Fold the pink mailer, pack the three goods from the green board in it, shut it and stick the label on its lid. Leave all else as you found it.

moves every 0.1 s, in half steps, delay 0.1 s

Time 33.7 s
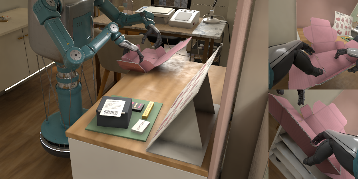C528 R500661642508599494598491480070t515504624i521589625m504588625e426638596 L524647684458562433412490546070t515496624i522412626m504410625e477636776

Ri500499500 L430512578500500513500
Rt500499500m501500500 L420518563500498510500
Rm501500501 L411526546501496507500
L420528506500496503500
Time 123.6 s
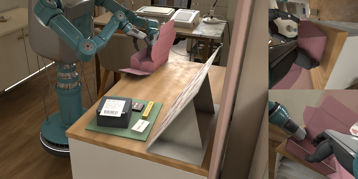C528 R513641652523597513588486454048t515514625i521576625m504576625e442627602 L543659661561570463547506588010t516470625i521446625m504445625e493627761

R473454455515496503500t500502500i500499500m500499500 L500492500512498518500t500502500i500497500m500497500
R473474432525492505500t500509499i500497499m500499499 L499496498519498526500t500505500i500492500m500493500
R474490418531492503500t500505500i500499500m500499500 L497498500521496529500t499509499i500486500m500487500
R472498409540492496500t500505500 L497498500522496531500t499513499i500482500m500486500
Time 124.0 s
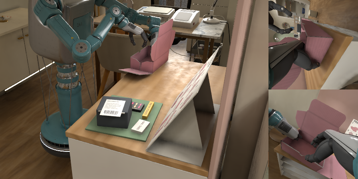C528 R507634640520593530590495457039t515519624i521573625m504574625e432628590 L542658661548583474544503590022t516475625i521438625m504437625e497623756

R470500406545494489500t500503500i500499500 L498500501522496531500t499509500i500486501m500487501
R470502403545496486500t500510498i500494499m500496499 L499500498522498531500t500504500m500492500
R468502404541498484500t500502500i500499500m500499500 L497500497522498531500
R466502404533506486500t500499500i500501500 L497500497522496531500i500499500
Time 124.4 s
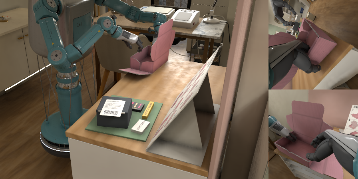C528 R501633620526577559591500459030t516525623i521569624m504571625e406632576 L541658661528595490542497591044t515483624i521424626m504424625e502617746

R463502404525512487500i500503501e394484465 L496500498522496531500
R461504405520514489500m500501500 L496502498522496531500
R461506405518514490500 L497504497520496528500
R464510408521516491500 L499506498512498518500
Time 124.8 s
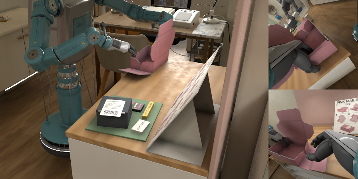C528 R493633600538563567587499451036t515522624i521572625m504572625e384627570 L539659662506600506541492591044t515483624i521424626m504424625e504611733

R466518414521516491500 L500510500
R476544427521516488500 L500514500
R486566442518516488500 L500516500
R493552467512512493500 L500518500
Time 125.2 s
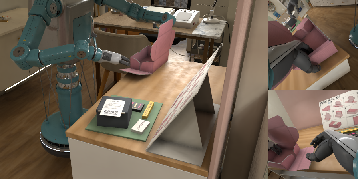C528 R487640584552549570581500441036t515522624i521572625m504572625e371628573 L539660661503600507541492591043t515483624i521425625m504424625e504611731

R501522489 L501522502
L503522503i500497500
Li500496501
Lm499499501
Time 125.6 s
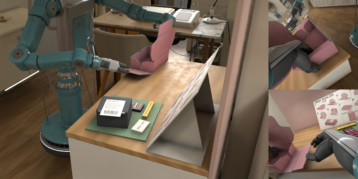C528 R487643583554547570579500439036t515522624i521572625m504572625e371629574 L539660661503600506541493591042t515483624i521426624m505425625e504611731

Li500495501m499498501
hold
Li500494501
Li500494501
R506500501 Li500493501m500498501
hold
R503502500
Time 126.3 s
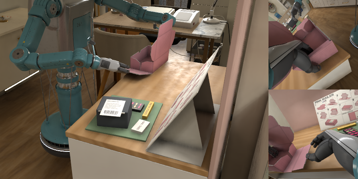C528 R488643583554547570579500439036t515522624i521572625m504572625e371629574 L539660661503600506541493591043t515483624i521426625m504424625e504611731

Li500492502m500497502
hold
Re504518515
Re512544537 Li500491501
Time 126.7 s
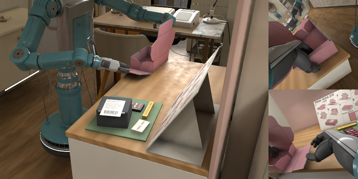C528 R488643583554547570579500439036t515522624i521572625m504572625e372631575 L539660661503600506541493591044t515483624i521425626m504423626e504611731

Re520558550
Re528560557 Li499491501
Re534556560
Re539550561 Li499490500
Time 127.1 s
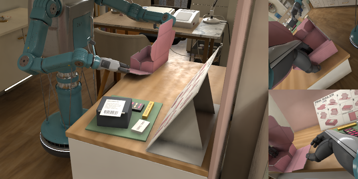C528 R488643583554547570579500439036t515522624i521572625m504572625e375640584 L539660661503600506541493591044t515483624i521425626m504423626e504611731

Re545546561 Lm499498500
Re549540560
Re554532559
R503500497e558526558
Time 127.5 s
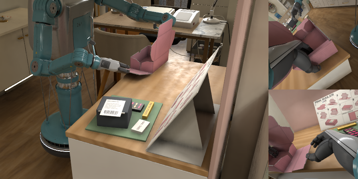C528 R488643583554547570579500439036t515522624i521572625m504572625e388652600 L539660661503600506541494591046t515483624i521421625m504423625e504611731

Re552518551 Lm500499501
R503502500 Li500497501
Li500499501
Li500500501m501499500
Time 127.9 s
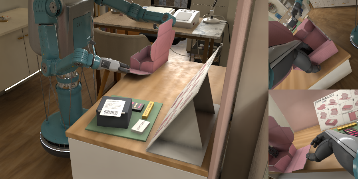C528 R488643583554547570579500439036t515522624i521572625m504572625e394654607 L539660661503600506541494591047t515483624i521418626m504423626e504611731

L501524504i500501500
Li500502500
R503520497502502499500 Li500503500m500501500
R508554494502504496500 L499526506i501504501
R514570499503508495500e481508521 L501530507
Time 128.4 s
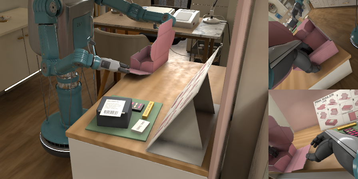C528 R488646583555546570579500438036t515522624i521572625m504572625e393655609 L539660661502600505541494591047t515483624i521419625m504423625e503611731

R520564512502508496500e470506511 L501532507i501504501
R528546531500508497500e477506513 L500534510i500504500
R540526552499508496500e488506520 Li500504500
R546510566499508496500e493504516 Li500504500
